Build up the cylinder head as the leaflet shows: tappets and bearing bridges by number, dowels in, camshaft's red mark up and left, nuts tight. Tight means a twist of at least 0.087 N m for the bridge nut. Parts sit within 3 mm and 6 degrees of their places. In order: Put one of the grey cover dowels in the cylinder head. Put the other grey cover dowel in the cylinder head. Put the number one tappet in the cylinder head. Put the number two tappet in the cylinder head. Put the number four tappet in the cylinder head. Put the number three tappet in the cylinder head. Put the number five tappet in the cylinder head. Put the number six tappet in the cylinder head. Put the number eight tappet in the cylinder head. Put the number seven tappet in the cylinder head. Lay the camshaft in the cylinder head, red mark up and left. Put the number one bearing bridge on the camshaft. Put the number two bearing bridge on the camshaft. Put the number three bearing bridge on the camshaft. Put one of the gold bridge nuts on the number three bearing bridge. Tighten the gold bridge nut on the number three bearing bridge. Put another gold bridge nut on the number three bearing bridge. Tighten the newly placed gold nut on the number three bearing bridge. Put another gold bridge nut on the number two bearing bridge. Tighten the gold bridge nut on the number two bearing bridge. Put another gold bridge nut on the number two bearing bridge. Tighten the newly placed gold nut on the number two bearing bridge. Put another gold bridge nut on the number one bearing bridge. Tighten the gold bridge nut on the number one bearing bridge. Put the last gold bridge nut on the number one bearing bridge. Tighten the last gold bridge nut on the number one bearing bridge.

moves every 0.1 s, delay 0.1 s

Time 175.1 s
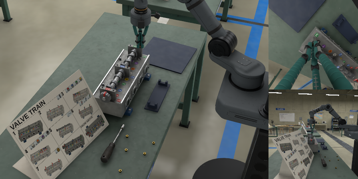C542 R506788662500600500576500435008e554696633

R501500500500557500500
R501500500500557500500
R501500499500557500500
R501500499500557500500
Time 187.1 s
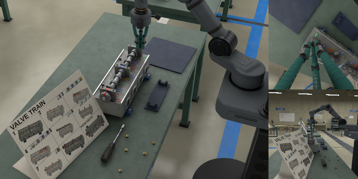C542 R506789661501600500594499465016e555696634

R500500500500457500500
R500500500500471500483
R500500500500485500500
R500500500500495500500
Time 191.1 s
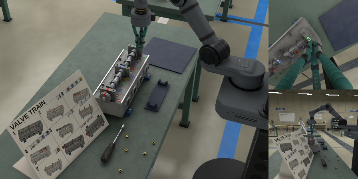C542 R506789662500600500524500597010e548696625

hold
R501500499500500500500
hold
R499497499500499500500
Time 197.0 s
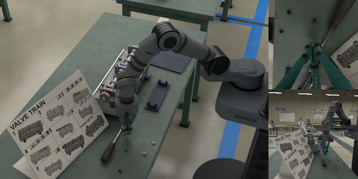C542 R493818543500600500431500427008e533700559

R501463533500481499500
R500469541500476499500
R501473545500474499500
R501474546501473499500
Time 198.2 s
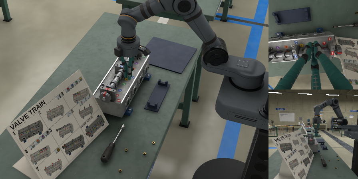C542 R493782599500600499540499408008e548687598

R501493546501472500500
R501496547501472500500
R501498547500471500500
R501501547500471500500
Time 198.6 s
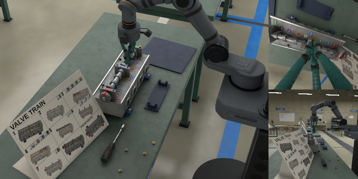C542 R493779620501600500574499433008e548690610

R501504547500472500500
R501505547500472500500
R501506547501472501500
R501506547501471501500
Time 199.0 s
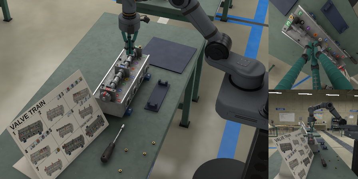C542 R493781641501600499596499471008e546696622

R501505547501471501500
R500506545500473500500
R500508537500477500500
R500509528501483501500
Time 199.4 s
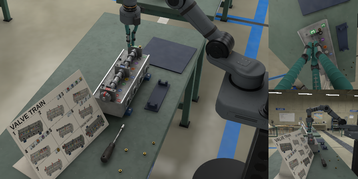C542 R493783660501600499599499513008e544706634

R501505515501491501500
hold
hold
R499500499
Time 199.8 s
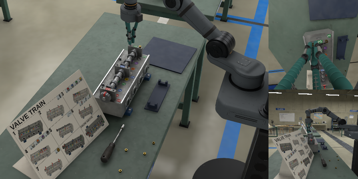C542 R494785666500600499597500524008e544708636

hold
R500501500
R500503500500503500500
R499506500500505500500
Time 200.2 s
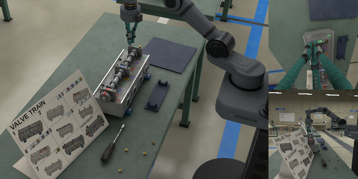C542 R493785666500600499597500524008e544708636

R499507500500504500500
R500506500500504500500
R500503500500515500500
R500502500500529500500
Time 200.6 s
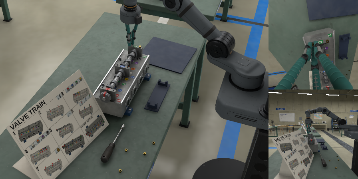C542 R493788666500600500598500517008e543708636

R500502500500543500500
R500502500500553500500
R500502500500557499500
R500502500500558500500
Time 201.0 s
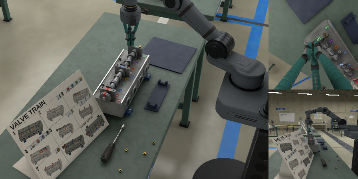C542 R493788666500600500586500448008e542707635

R500502500500558500500
R500502500499558500500
R500502500499558500500
R500502500500558500500
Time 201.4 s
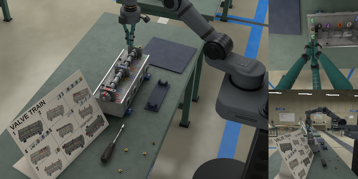C542 R493788666500600500514500401008e542707634

R500502500500558500500
R500502500500558500500
R500502500500558500500
R500502500500558500500
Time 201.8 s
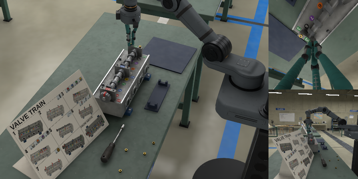C542 R493788666500600500433500426008e541707632

R500502500500558500500
R500502500500558500500
R500502500500558500500
R500502500500559500500
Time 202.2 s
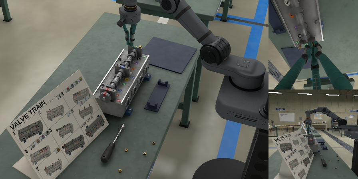C542 R493788666500600500400500505008e539708630

R500502500500559500500
R500502500500558500500
R500502500500558500500
R500502500500558500500
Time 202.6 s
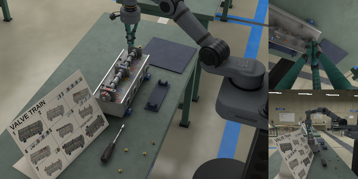C542 R493788666500600500441500581008e538710629

R500502500500558500500
R500501500500556500500
R500501500500545500500
R500501500500531500500
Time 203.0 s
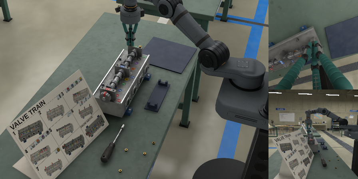C542 R493788666500600500513500599008e537712628

R500501500500516500500
hold
hold
R500501500500500500510
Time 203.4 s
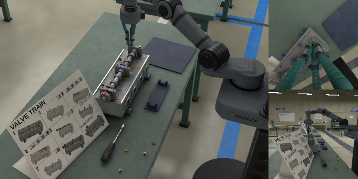C542 R493788666500600500541500591008e537714627

R500501500500500500508
hold
hold
R500500500500498500500
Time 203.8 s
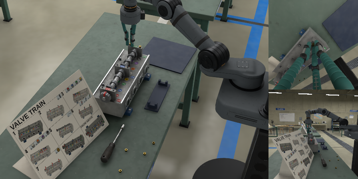C542 R493788666500600500541500591016e537714627

R500500500500486500500
R500500500500471500500
R500500500500457500500
R500500500500448500500
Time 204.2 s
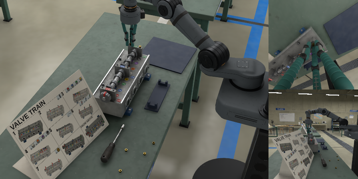C542 R493788666500600500510500599016e538712628

R500500500499444500500
R500500500499443500500
R500500501500444500500
R500500500500444500500
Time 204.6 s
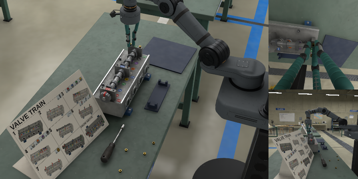C542 R493788666501600499440501580016e538710629

R500500500500444500500
R500500500499444501500
R500499500499444501500
R500499500500443500500
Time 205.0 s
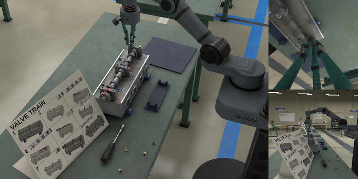C542 R493788666500600500400500496016e540708631

R500500500500443500500
R500500500499444500500
R500500500499444500500
R500500500500443500500
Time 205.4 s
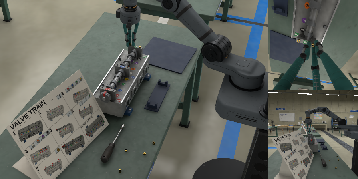C542 R493788666501600500439500421016e541707633

R500500500500443500500
R500500500500444500500
R500500500500444500500
R500500500499443500500
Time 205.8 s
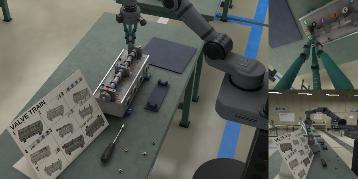C542 R493788666501600500521500402016e542707635

R500500500499443500500
R500500500500444500500
R500500500500444500500
R501500500500446500500
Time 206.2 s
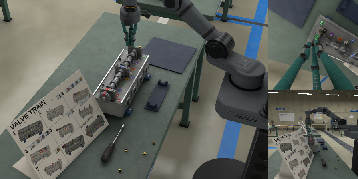C542 R493788666500600500583500444016e543708636

R500500500500457500500
R500500500500471500483
R500500500500485500500
hold
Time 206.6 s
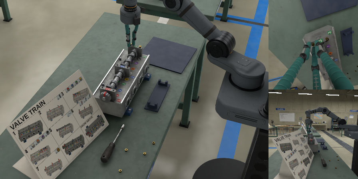C542 R493788666501600500600500509014e544708636

hold
hold
R500500500500500500500
hold
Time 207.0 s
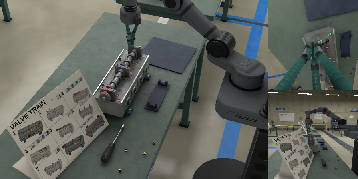C542 R493788666500600500599500511009e544708636

hold
R500500500500502500500
R500500500500515500500
R500500500500529500500
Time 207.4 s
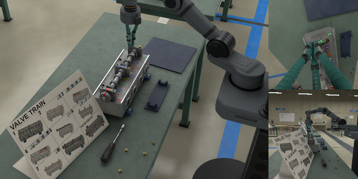C542 R493788666500600500600500510008e544708637

R500500500500542500500
R500500500500552500500
R500500500500556500500
R500500500500556500500
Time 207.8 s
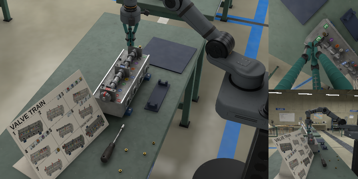C542 R493788666500600500581500441008e543707635

R500500500500556500500
R500500500500557500500
R500500500500557500500
R500500500500556500500
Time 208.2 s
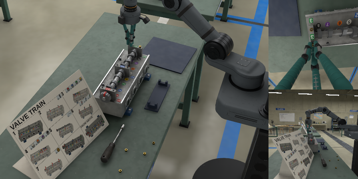C542 R493788666500600500518500402008e542707634

R500500500500556500500
R500500500500557500500
R500500500500556500500
R500500500500556500500
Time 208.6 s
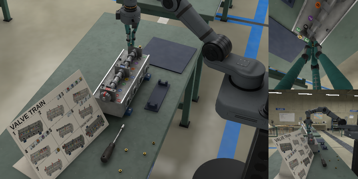C542 R493788666500600500429500430008e541707632

R500500500500556500500
R500500500500557500500
R500500500500557500500
R500500500500556500500
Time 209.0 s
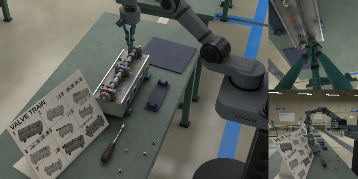C542 R493788666501600500400501498008e540708631

R500500500500556500500
R500500500500557500500
R500500500501557500500
R500500500501556500500
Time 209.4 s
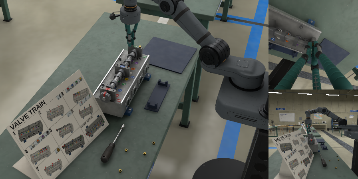C542 R493788666500600499443501582008e538710629

R500500500500556500500
R500500500500554499500
R500500500500543499500
R501500500500529500500
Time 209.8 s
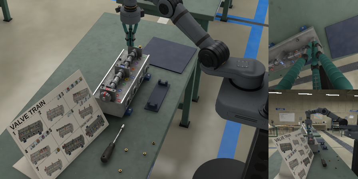C542 R493788666501600499522500598008e537713628

R501500500500515500500
R500500500500505500500
hold
hold
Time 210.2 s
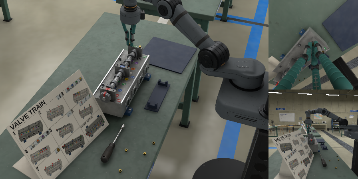C542 R493788666500600499541500591008e537713628

R501500500500500500510
R501500500500500500508
hold
hold
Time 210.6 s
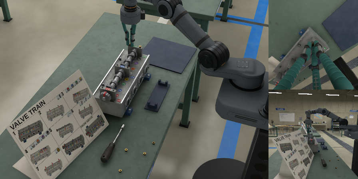C542 R494788666501600499541500591017e537713628

R499500500500492500500
R499500500500478500500
R500499500500464500500
R500499500500452500500
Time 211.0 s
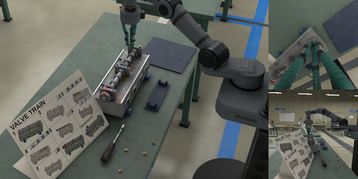C542 R493788666501600500519500598016e538712628

R500500500500446500500
R500501500500444500500
R500500500499443500500
R500500500499443500500
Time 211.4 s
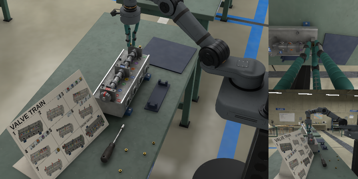C542 R493788666501600500440500580016e539709630

R500500500499444500500
R500500500500444501500
R500500500500443501500
R500499500499444500500
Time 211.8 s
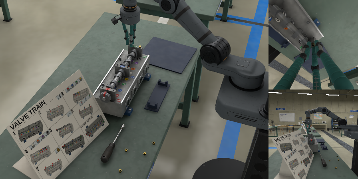C542 R493788666501600500401501517016e540708631

R500500500499444500500
R501501500500444500500
R501500500500444500500
R500499500500443500500
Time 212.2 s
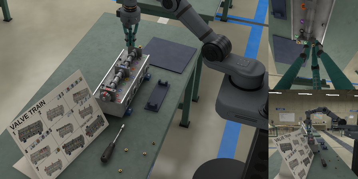C542 R493788666501600500423500436016e541707633

R500500500499443500500
R500501500499444500500
R500501501500444500500
R500500500500444500500
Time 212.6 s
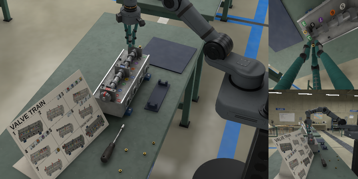C542 R493788666501600500510500401016e543707635

R500499500500443500500
R500500500500443500500
R500500500500444500500
R500500500499444500500
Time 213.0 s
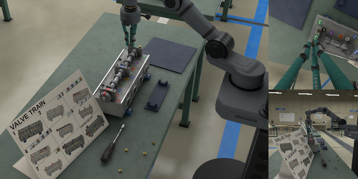C542 R493788666500600500576500435016e543707636

R500500500500451500500
R500501500500463500500
R500500500500478500483
R500500500500491500500
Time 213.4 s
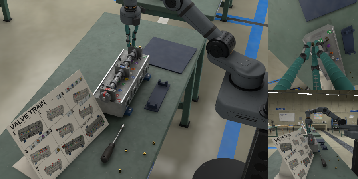C542 R494788666500600500600500507016e544708637

hold
hold
hold
hold
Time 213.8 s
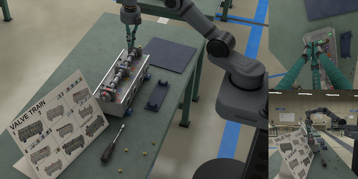C542 R493788666500600500599500511009e544708637

hold
hold
R500500500500508499500
R500500500500522499500
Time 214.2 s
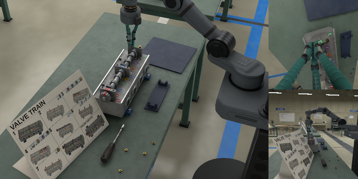C542 R493788666500600500599500511008e544708637

R500500500500536500500
R500500500500548500500
R500500500500554500500
R500500500500556500500
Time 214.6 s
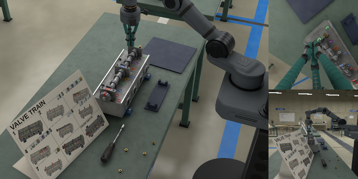C542 R493788666501600499587499450008e543708636

R500500500500556500500
R500500500500556500500
R500500500500557500500
R501500500500557500500
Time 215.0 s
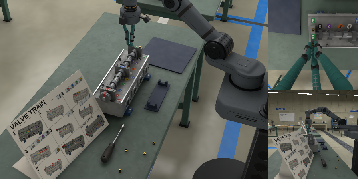C542 R493788666500600499529499404008e542707635

R501500500500556499500
R501499500500556499500
R501500500501556500500
R501500500501557500500
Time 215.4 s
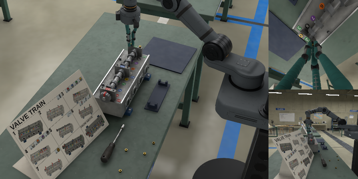C542 R493788666501600499437500423008e541707633

R501500500500556500500
R501500500500556500500
R501500500500557499500
R501500500500557499500
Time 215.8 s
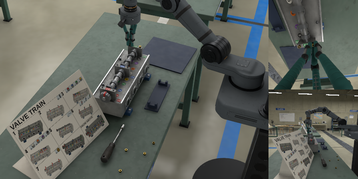C542 R493788666500600500400500498008e540708631

R501500500500556500500
R501500500501556500500
R501500500501556499500
R501500500500557499500
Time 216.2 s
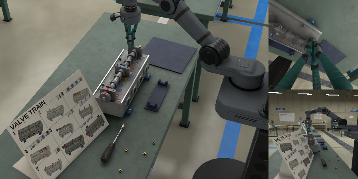C542 R493789666500600500434500575008e539710629

R501499500500557500500
R501499500500556500500
R501499500500549499500
R501499500501537499500
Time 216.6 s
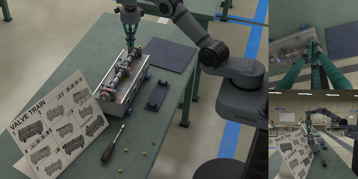C542 R493789666500600499513501599008e538712628

R501499500501522500500
R501499500500509500500
hold
hold
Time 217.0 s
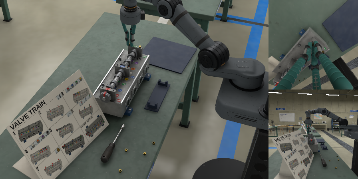C542 R493789666500600500541500591008e537713628

R501499500500499500510
R501499500500499500508
hold
hold
